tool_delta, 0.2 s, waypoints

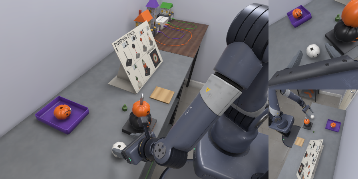R -15 555 374, -55 64 54, 70 0 71, 80. Base. Camera 630, 2 63 78, 100 -3 0

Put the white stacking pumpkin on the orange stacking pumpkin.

R498491504500500500500 B500500500
